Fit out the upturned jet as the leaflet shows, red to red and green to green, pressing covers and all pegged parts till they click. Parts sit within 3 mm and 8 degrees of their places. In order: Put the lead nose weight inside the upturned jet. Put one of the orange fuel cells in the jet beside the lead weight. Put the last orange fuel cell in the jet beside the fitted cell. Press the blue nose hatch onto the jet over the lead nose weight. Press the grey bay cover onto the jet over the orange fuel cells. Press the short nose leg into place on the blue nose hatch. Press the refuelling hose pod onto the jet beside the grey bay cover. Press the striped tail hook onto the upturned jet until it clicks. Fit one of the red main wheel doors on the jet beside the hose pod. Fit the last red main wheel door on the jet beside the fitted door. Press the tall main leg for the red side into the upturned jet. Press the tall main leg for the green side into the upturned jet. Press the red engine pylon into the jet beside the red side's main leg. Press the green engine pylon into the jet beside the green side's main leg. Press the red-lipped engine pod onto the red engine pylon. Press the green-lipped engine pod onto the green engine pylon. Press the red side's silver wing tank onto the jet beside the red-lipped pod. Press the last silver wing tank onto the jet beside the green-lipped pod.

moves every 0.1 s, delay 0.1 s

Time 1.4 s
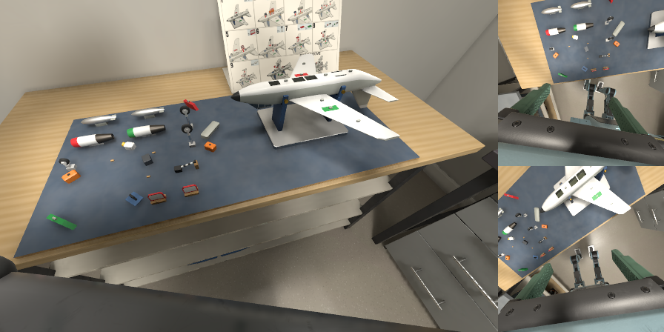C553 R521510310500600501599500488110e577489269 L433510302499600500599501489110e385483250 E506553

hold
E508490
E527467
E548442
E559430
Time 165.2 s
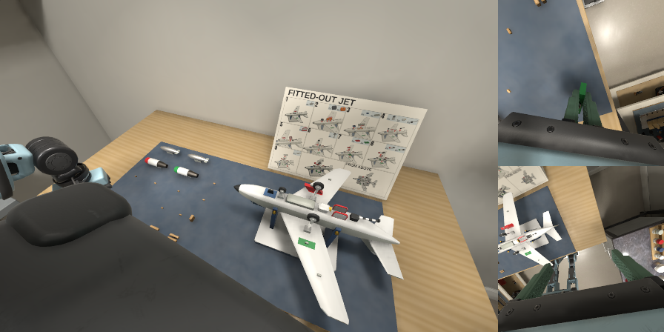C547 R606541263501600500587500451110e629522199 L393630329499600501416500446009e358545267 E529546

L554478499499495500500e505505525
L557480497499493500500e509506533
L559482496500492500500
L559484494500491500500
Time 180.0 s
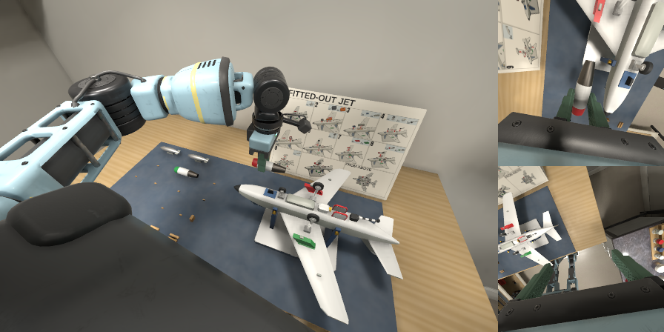C547 R606541264501600500587500451110e629522199 L516601341499600500463500407025e436550335 E529546

L549499482
L542500485
L534501488
L525503491
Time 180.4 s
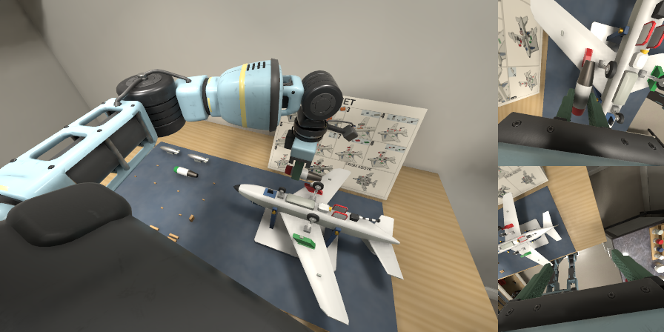C547 R606540263501600500587500451110e629522199 L536601334499600500463500407025e457549334 E529546

L514506495
L505507498
L500505499
L500502500
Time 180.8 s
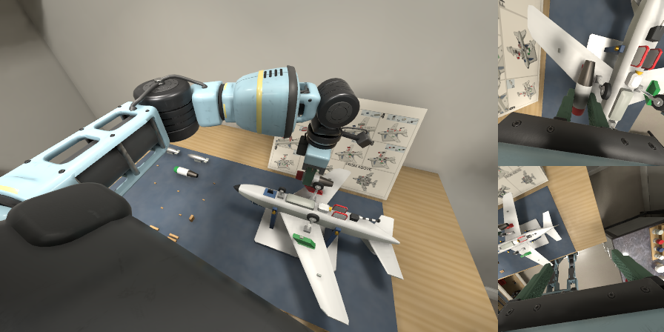C547 R606540263501600500587500451110e629522199 L541603331500600500463500407025e464550332 E529546

hold
hold
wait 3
L500501500
L501502500
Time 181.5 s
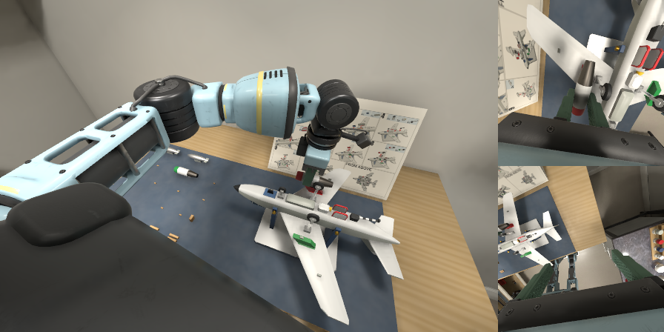C547 R606540263501600500587500451110e629522199 L541603331500600500463500407025e464551332 E529546

L501503500
L501504500
L500504500
L500504500
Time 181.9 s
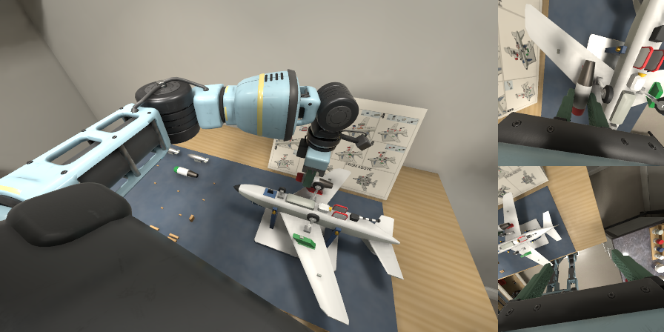C547 R606541263501600500587500451110e629522199 L542605331500600500462500407025e465551332 E529546

L500504500
L500505500
hold
hold
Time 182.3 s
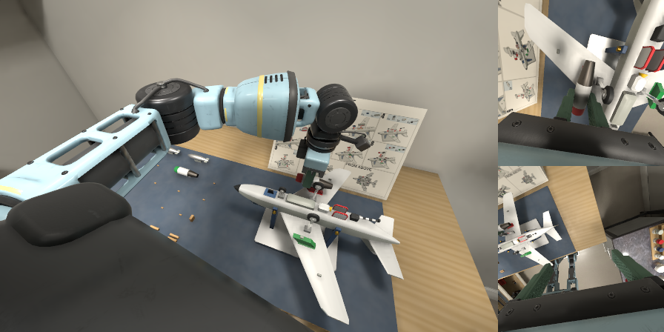C547 R606541263501600501587500451110e629522199 L542606331500600500463500407025e465552332 E529546

hold
L500505500
L500508500
L500510500
L500512500
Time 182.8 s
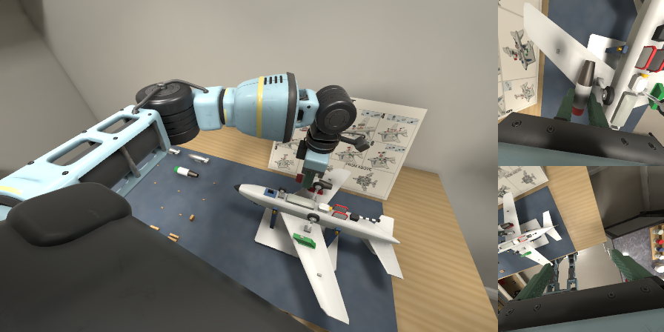C547 R606540263501600501587500451110e629522200 L542606332501600501463501407025e465552332 E529546

hold
hold
L500506500
L500502500e500497500
L501499500
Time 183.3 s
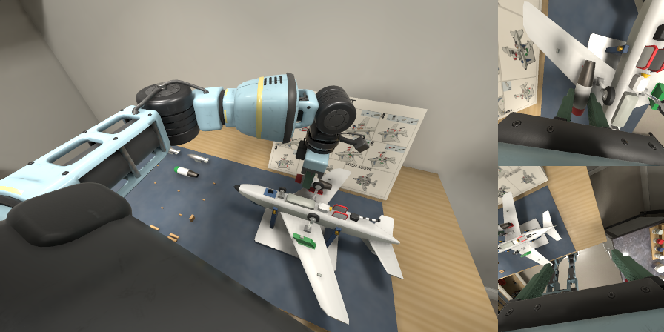C547 R606541263501600500587500451110e629522200 L542606332500600501463501407025e464552332 E529546

L501498500
L500497500
hold
hold
L500497500500499499512
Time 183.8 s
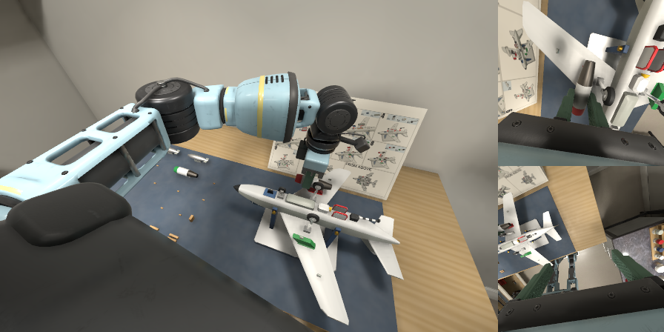C547 R606540263501600500587500451110e629522199 L542606331499600501462500407025e464551332 E529546

hold
hold
L500501499
hold
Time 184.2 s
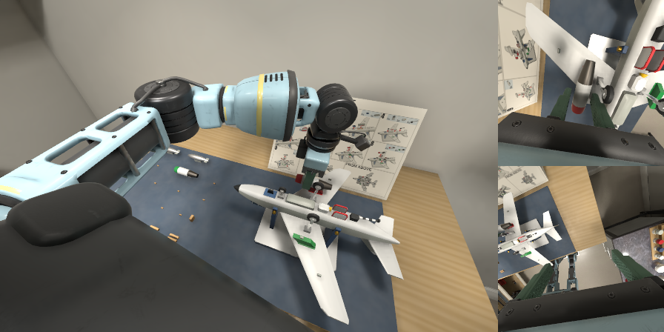C547 R606541263501600501587500451110e629522199 L542605332500600501463501407037e464551332 E529546

hold
hold
L500493500
L500485500
L500477500
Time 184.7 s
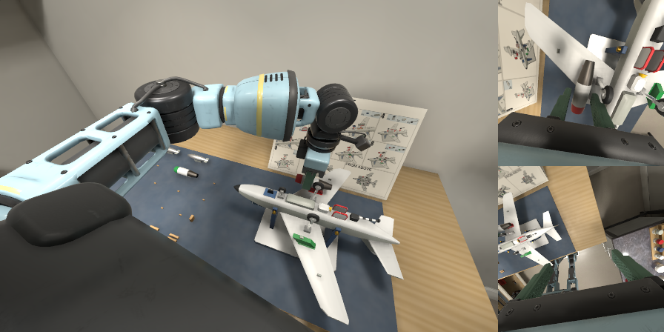C547 R606541263501600500587500451110e629522199 L542604331500600501463501407037e464551332 E529546

L499474500
L494479502
L485488505
L471495510e471496506
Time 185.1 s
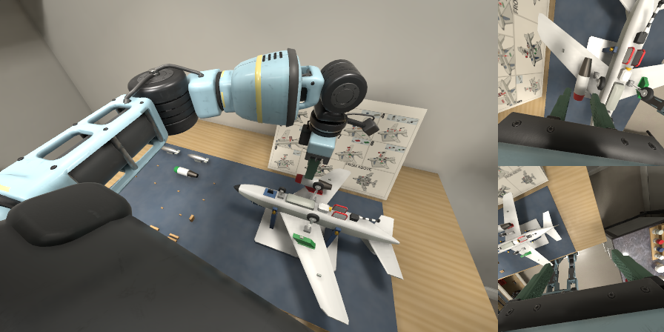C547 R606541263501600501587500451110e629522199 L541594332500600501463501407037e463546332 E529546

L458498516e458498507
L448501519e449501506
L442505521499501500500e443504503
L441507522e444505499
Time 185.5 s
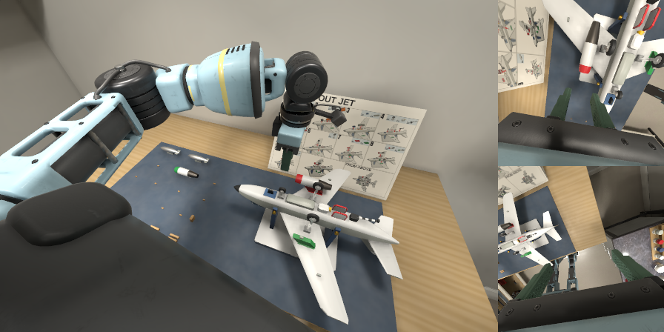C547 R606541264500600501587500451110e629522199 L524593338500600501463501407037e446546335 E529546

L441509521e446506495
L441512521e447506491
L441513521e449506487
L442515521e452505484
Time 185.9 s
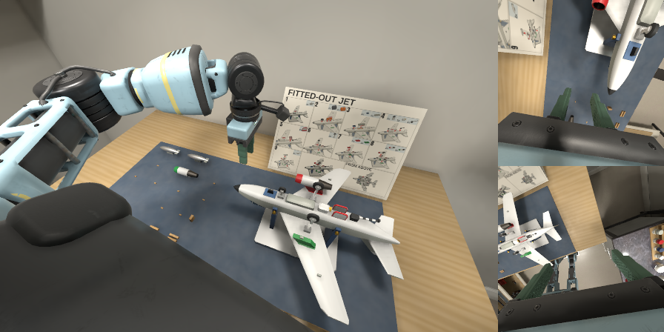C547 R606541263501600501587500451110e629522199 L497597348500600500462500407037e421548333 E529546

L444517521
L443520520
L444521520
L446524520
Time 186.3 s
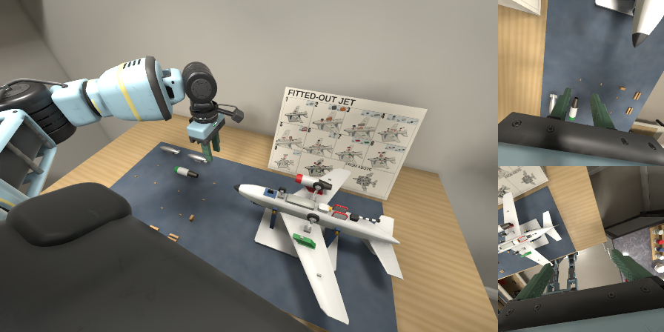C547 R606541263500600501587500451110e629522199 L472605358500600500462500407037e401551326 E529546

L449526519
L455528517
L463528513
L474526509
